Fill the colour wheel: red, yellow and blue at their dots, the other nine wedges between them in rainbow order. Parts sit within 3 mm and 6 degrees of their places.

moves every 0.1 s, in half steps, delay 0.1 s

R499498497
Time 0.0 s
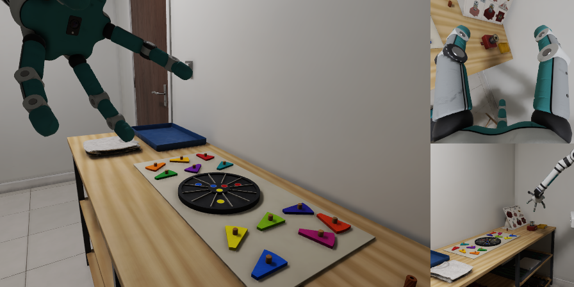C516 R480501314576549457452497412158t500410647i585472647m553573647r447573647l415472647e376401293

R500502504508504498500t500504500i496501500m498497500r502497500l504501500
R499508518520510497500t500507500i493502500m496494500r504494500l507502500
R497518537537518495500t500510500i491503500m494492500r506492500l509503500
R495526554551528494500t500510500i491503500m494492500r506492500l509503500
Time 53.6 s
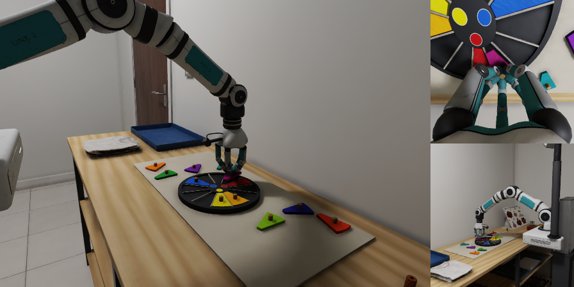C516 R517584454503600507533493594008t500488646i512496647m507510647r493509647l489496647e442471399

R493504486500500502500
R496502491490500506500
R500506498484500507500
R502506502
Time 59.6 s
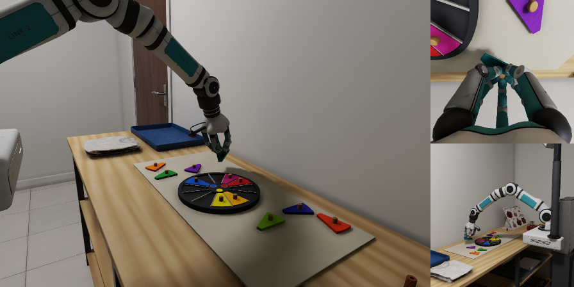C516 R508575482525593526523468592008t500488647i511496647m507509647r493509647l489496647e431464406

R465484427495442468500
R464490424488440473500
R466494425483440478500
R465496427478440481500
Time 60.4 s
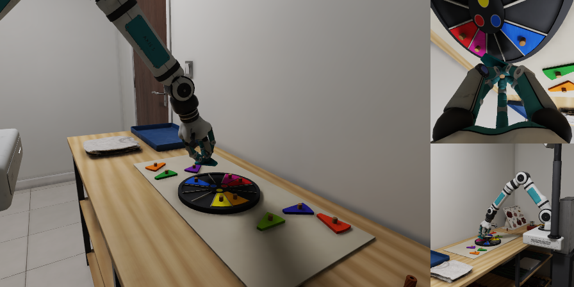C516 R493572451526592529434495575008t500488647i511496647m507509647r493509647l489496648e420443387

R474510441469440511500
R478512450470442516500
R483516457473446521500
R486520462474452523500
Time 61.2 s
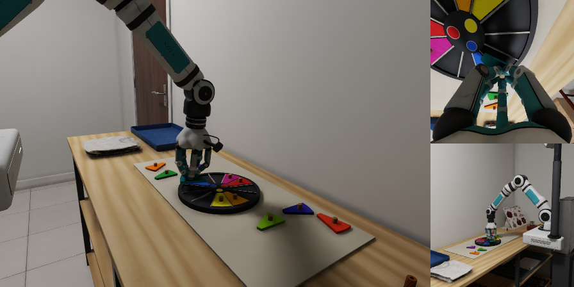C516 R484580434489599502401489513008t500488647i511496648m507509647r493509647l489496647e428449388

R499516496
hold
hold
R498498498
R498506498498500502500
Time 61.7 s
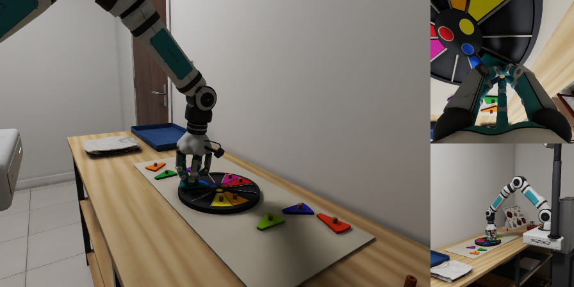C516 R484583433488599501401488511008t500488647i511496648m507509647r493509647l489496647e430452390

R502512498497500503500
R508510500
R513506499500500498500
R507504497500500490500
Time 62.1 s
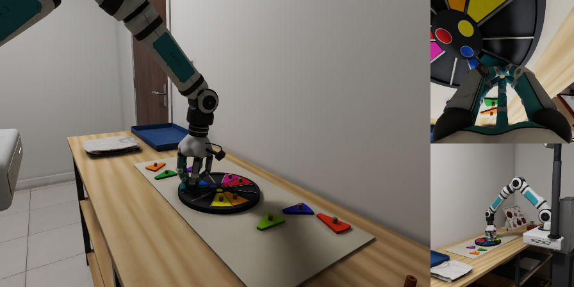C516 R485585433486599500402486511008t500488647i511496648m507509647r493509647l489496647e432454391

R497504497502500484500
R492502498501500488500
hold
hold
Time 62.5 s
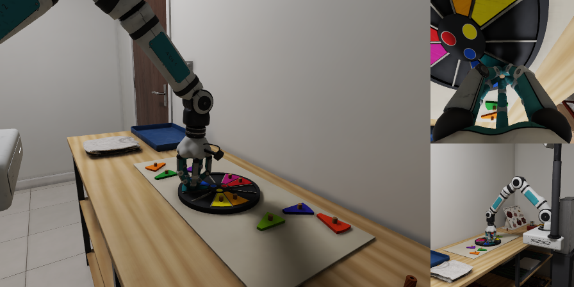C516 R485587433494600500401494511008t500488647i511496648m507509647r493509647l489496647e430452391

hold
hold
hold
R500500498t500503498i495501497m497496497r502497498l505501497
Rt500501500i499500500m500499500r500499500l501500500
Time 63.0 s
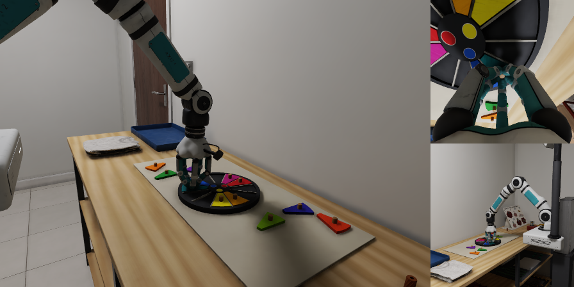C516 R485587433495600500401495511008t500488647i511496648m507509647r493509647l489496647e430452391

Rt500499500i501500500m500501500r500501500l499500500
Rm501501500r500501500
Rt500499499i501500499r499501499l499500499
Rt500499500i501499500m501501500
Rt500495500i505498500m503504500r497504500l495498500
Rt500496500i507498499m503504499
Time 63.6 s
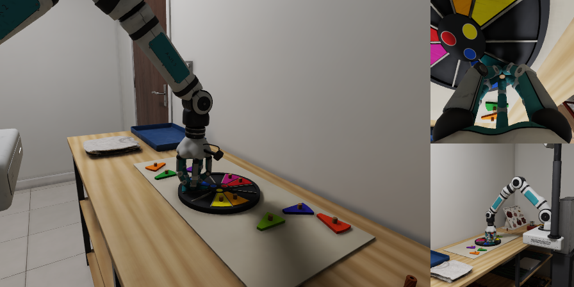C516 R486587433495600500401495511012t500485647i513496647m508511648r492511646l487496647e430452391

Rt500501500i503499499m500501499r500501500l499500500
R498484498502502498500t500499500i503499500m501502500r499502500l498499500
R498464502503504495500t500495500i504499500m503504500r497504500l495498500
R498452510509510488500t500493500i505498500m504505500r496505500l494498500
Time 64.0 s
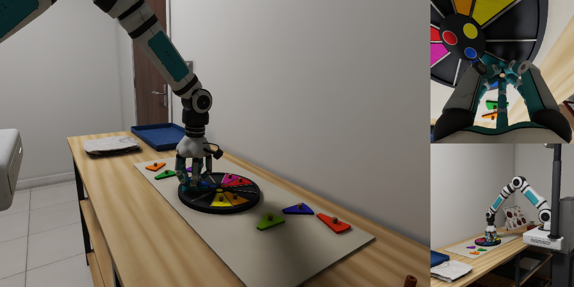C516 R486585434495600501401495512019t500483647i518494647m510514647r490514647l483494647e430452391

R496454520517520481500i504499500
R495462532523532479500
R494470544528540478500
R493478560528546484500
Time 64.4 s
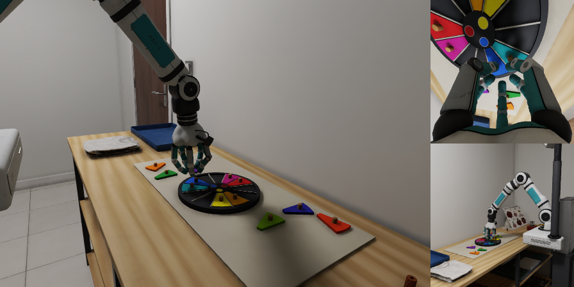C516 R485576440511599513405507530030t500477647i522493647m514519647r486519647l478493647e422444387

R491482574529552490500
R494488583527556500500
R493494587522558511500
R495500587510558521500
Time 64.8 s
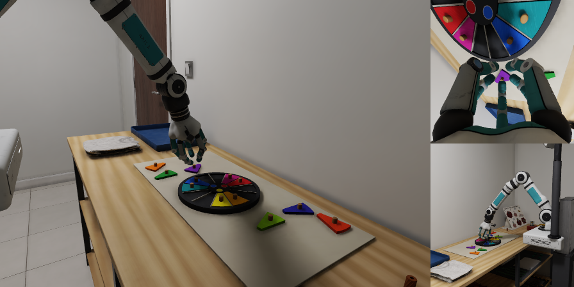C516 R484573457523594525425502566030t500477647i523493647m514519647r486519647l478493647e417443389

R495506585500558529500
R497512575491554531500
R499518559483546529500
R499522543480536524500
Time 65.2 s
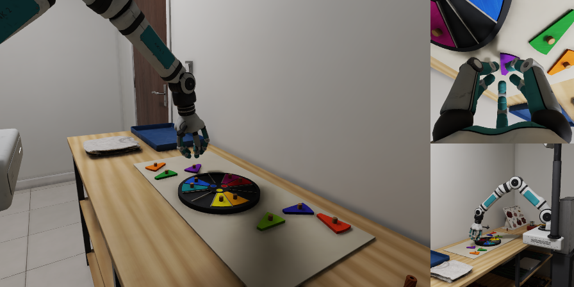C516 R484575475512598514458492591031t500477647i523493647m514519647r486519647l478493647e421452401

R498524528481528520500
R498526516487518513500
R501528506494510507500
R500520500
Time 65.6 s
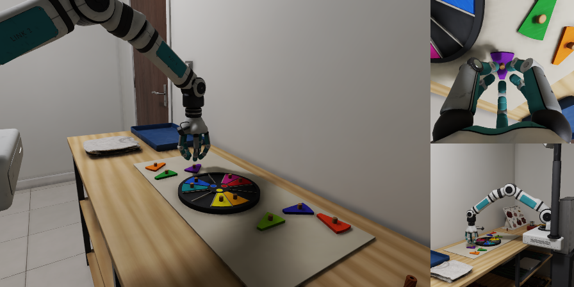C516 R483581480501600500476500597031t500477647i523493647m514519647r486519647l478493647e427466411

R499506496500500500500
hold
hold
R500512498t500501500i499500500m499499500r501499500l502501500
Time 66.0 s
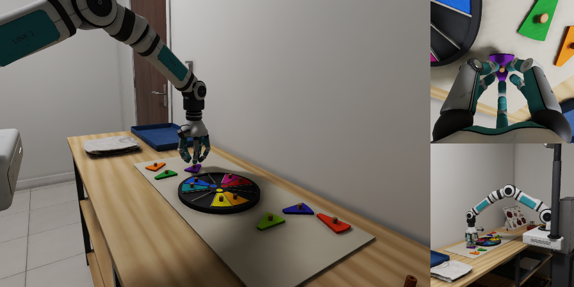C516 R483583480500600500477500597031t500477647i523493647m514519647r486519647l478493647e427468412

R500526498t500504500i496501500m497496500r503497500l505502500
R500528498t500505500i495501500m497495500r503496500l506502500
R500518498t500505500i495502500m496495500r503496500l506502500
R499510496t500505500i495502500m496495500r503495500l506502500
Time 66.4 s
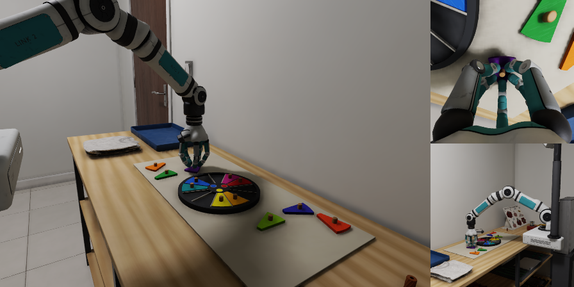C516 R483588480500600500477500597022t500481647i519494647m511515647r489516647l482494647e428470414

Rt500505500i495502500m496495499r503495500l506502499
R500498498t500505500i495502500m496495499r503495500l506502499
Rt500505500i494502500m496495500r504495500l506502500
Rt500505500i494502500m500500499r504495500l501500500
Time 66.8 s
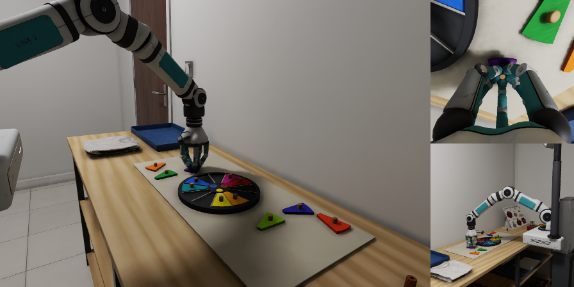C516 R484589480500600500477500597011t500487647i514496647m508511647r492511647l488496647e429471414

Rt500501499i494502499m500500499r501499499l500500499
Rt500504497i494502496m495494496r504495496l507503496
Rt500507495i490503493m492489494r507491493l513505493
Rr507490493
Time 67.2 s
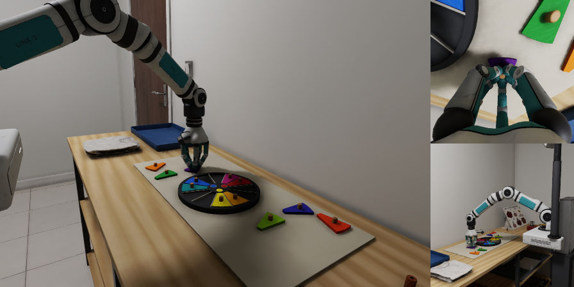C516 R484589480500600500477500597009t500488647i511497648m507510647r492510648l488496647e429471414

Rl511504494
R498494498t500506497i492503495m494492495r506492494
R499474496502502498500r506492495l510504495
R501452494505506495500t500505497m494493495r505493495l509504495
R504444491515522489500t500505498i493503496
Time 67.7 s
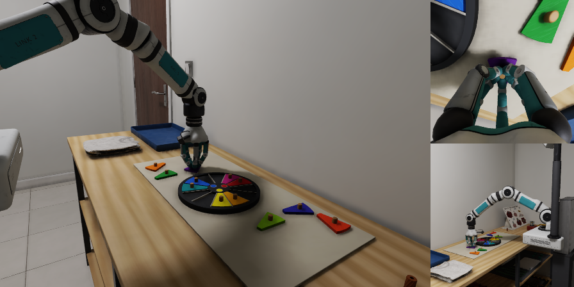C516 R483588480501600501478500597008t500488647i511496647m507509647r493510647l489496648e428470413

R507450485526538485500m494493496
R511460480532550485500r505493496
R513468478536556486500t500505497
R515474477537560490500
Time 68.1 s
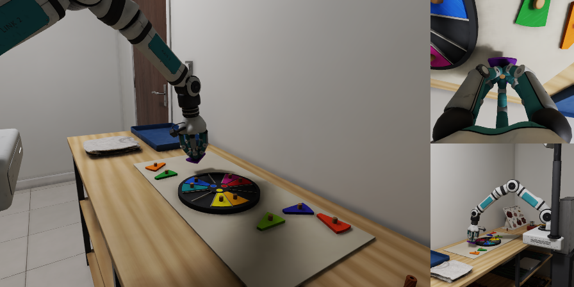C516 R485577478513598515502484599008t500488647i512496647m507510648r493510647l489496648e423457405

R516478475538562496500t500506497i491503495m493492494r506492494l510504494
R518484473536564502500
R520488474536566506500
R522490474532564513500r506492495
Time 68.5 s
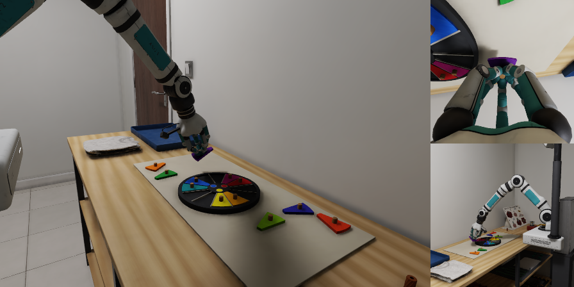C516 R490573474528590532544458579008t500488647i511496647m507509647r493510647l489496648e420449397

R520492474529564519500
R523494472526564522500
R523496472525562524500
R522498474521562525500
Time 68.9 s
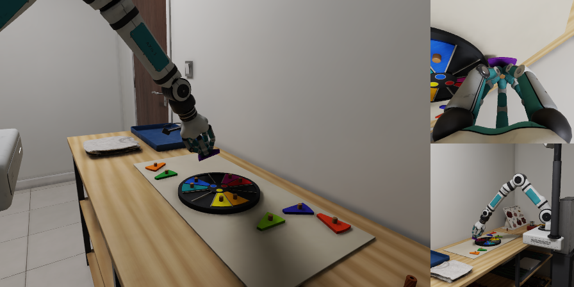C516 R495571469534587536579453538008t500488647i511496647m507509647r493510647l489496648e420447394

R522500474516564528500
R522502476513564534500
R522506476508564537500
R523508479502564537500
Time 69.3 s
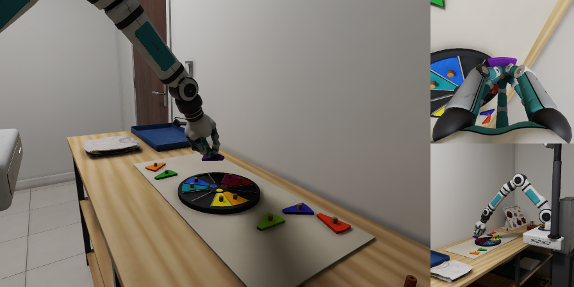C516 R499572463532589532595470490008t500488647i511496647m507509647r493510647l489496648e423448393

R521510480496564538500
R519514482491562539500
R518518484487558538500
R513522487487550532500
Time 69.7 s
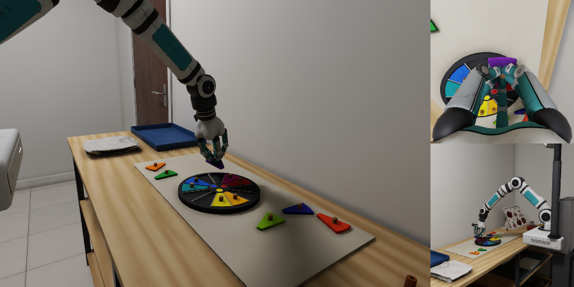C516 R503575459517597518584496446008t500488647i511496647m507509647r493510647l489496648e429454395

R508526492486540526500
R505528495490524516500
R503528497494510507500
R499516496500504502500
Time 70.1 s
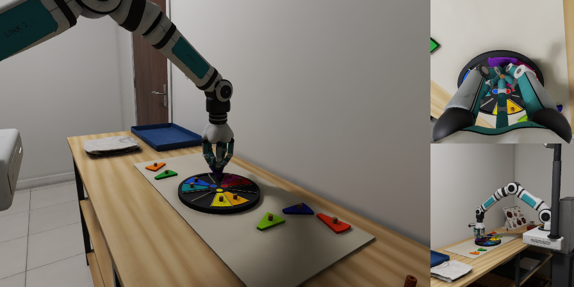C516 R505581457501600506565504424008t500488647i511496647m507509647r493510647l489496648e437464399

hold
hold
R500498498
R500500498
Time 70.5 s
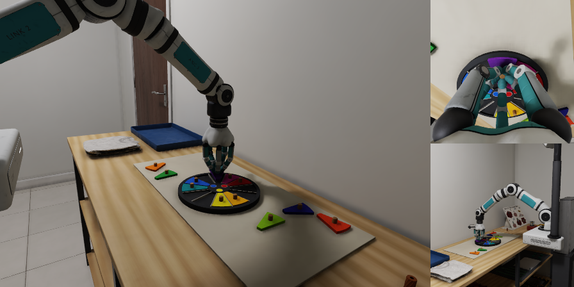C516 R505583457500600506563505423008t500488647i511496647m507509647r493510647l489496648e438466400

R501506496
R501512494502500500500
R501512488
R500506484498500500500
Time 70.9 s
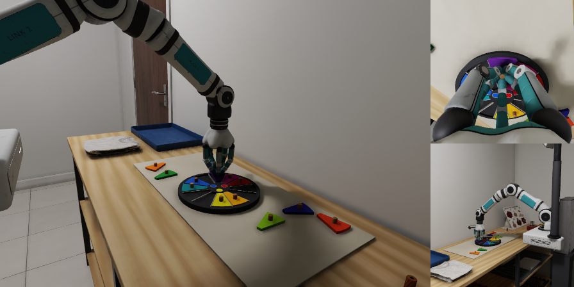C516 R506585457500600506563505423008t500488647i511496647m507509647r493510647l489496648e438466400

R500502492490500498500
R500504502484500498500
R500504502488500499500
hold
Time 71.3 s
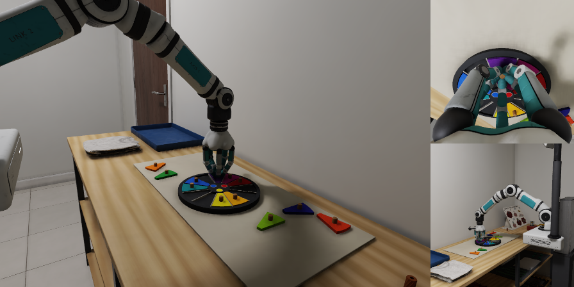C516 R506586455500600500563500423008t500488647i511496647m507509647r493510647l489496648e438468402

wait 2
R498500498t500504497i494502496m495494496r504494496l507504495
Rt500501499i498501499m498498499r501498499l503501499
Rt500499500i501500500m500501500r500501500l499500500
hold
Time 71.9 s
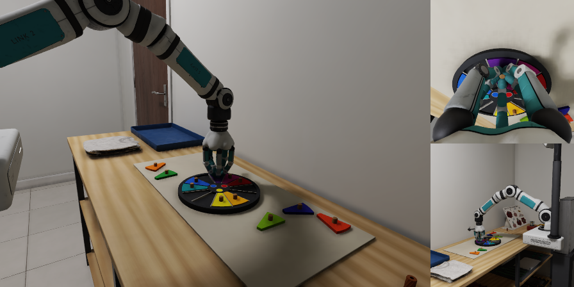C516 R506587455501600498563498422010t500487647i513496647m508511648r492511648l488496648e439469402

Rt500499500i501500500m500501500r500501500l499500500
Rt500499500m501501500r499501500
Rt500497500i503499500m502502500r498502500l497499500
R498494498t500498500i502499500
R496474499503502497500t500496500i505498500m504505500r497504500l493498500
R490454500508504492500t500493499i507498499m505507499r496505499l492497499
R475448501516510483500t500493499i507498499r496506499l492498499
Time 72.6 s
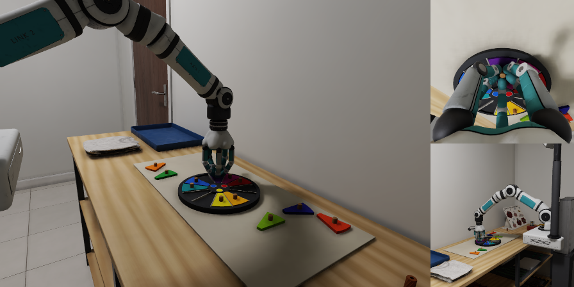C516 R505585455501600499563498422017t500484647i516495647m510513648r490513648l485495647e438467402

R460456503524518477500t500495500i505498500l495499500
R445464506530524476500
R430472509531530480500
R407480514530538493500
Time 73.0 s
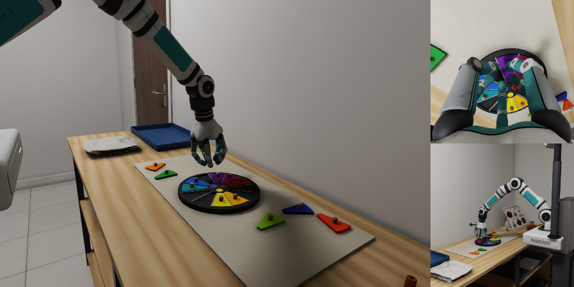C516 R498576457517598514553502415030t500477646i522493646m514519647r486519647l478493647e426452395

R389488518525542506500
R386498521512544519500
R397508522498544528500
R420516517485538531500
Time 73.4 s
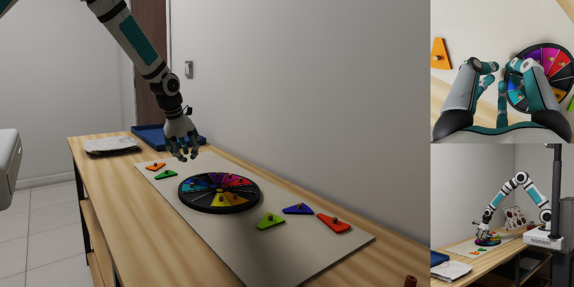C516 R476573462522595523524518405031t500477647i522493647m514519647r486519647l477493647e414443393

R442520513477530530500
R461524508476522525500
R476526505479516520500
R487528501487508511500
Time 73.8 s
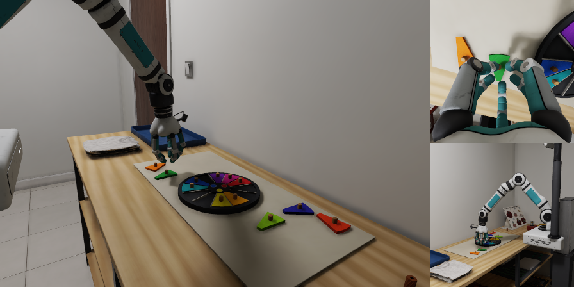C516 R462578465506600506498506400031t500477647i522493647m514519647r486519647l477493647e413447400

R494526499495502505500
R498514498
hold
hold
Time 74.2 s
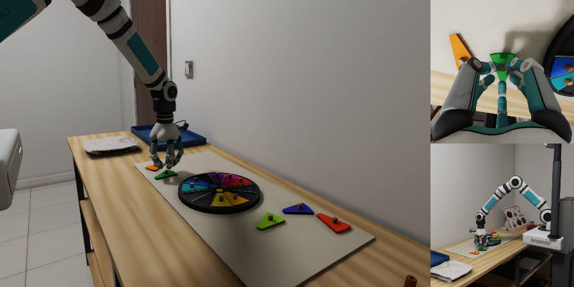C516 R460584465500600500494500400031t500477647i522493647m514519647r486519647l477493647e416451405

R501512496t500501500i499500500m499500500r500499500l501500500
R501524496t500504500i496501500m497497500r503497500l504501500
R501526496t500505500i495502500m497496500r503496500l505502500
R500520498t500505500i495502500m497496500r503496500l505502500
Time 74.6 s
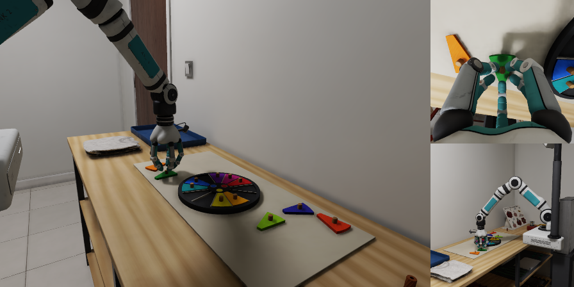C516 R460586465500600500494500400029t500478647i521493647m513518647r487518647l478493647e417453406

R500510498t500505500i495502500m497496500r503495500l506502500
Rt500505500i495502500m497496500r503496500l506502500
Rt500505500i495502500m497495500r503495500l506502500
Rt500505500i494502500m497495500r503495500l506502500
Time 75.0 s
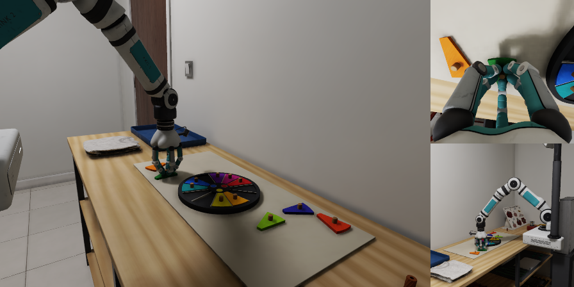C516 R460589465500600500494500400016t500485647i515495647m510514647r490513647l485495647e418454407

Rt500505500i494502499m497495499r504495499l506502499
Rt500502500i497501499m499498499r501498499l503501499
R498500498t500504497i494502496m496495496r504495496l507502495
Rt500507495i489503493m493491493r507491493l512503492
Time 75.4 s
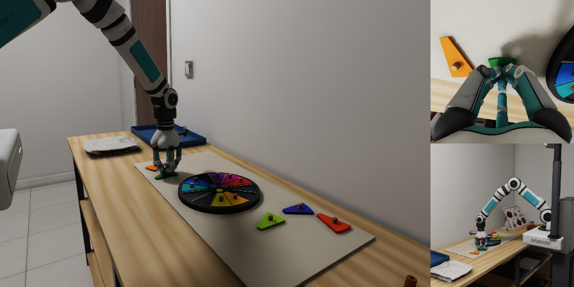C516 R460589465500600500494500400010t500488648i512496648m508511648r492511648l488497648e418454407

Rt500509494i487504491m491488491r508488491l514504491
Rt500508495i487504492m492489492r508489492
R500494498t500507496i488504493m493490493r507490493l512504493
R501474496502500498500i490504494m493491494r507492494l511504493
